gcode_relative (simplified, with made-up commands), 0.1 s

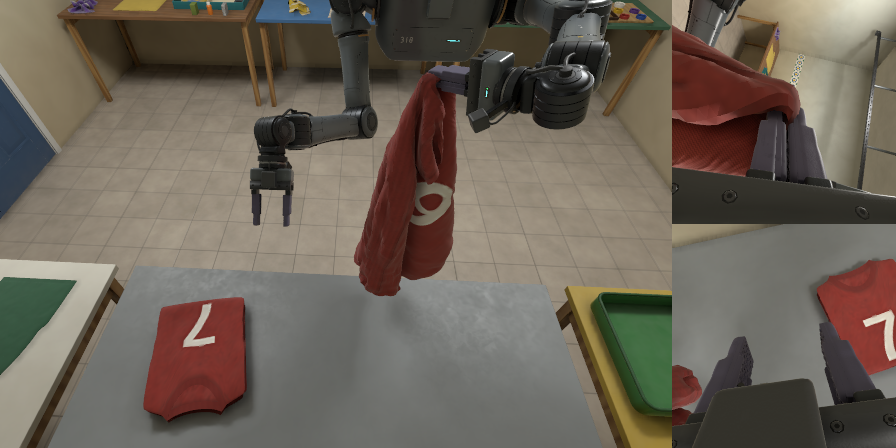R 633 -400 1267, 70 0 -71, 0 -100 0, 60. L 562 -67 1599, -66 -73 -21, -14 -15 98, 6. Base. Camera 1201 -210 1937, -64 -4 -76, -6 100 0

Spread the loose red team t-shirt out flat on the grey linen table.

T2 G91 G1 X5.6 Y-5.1 Z-2.6 A0.0 B0.0 C1.5 S0.3
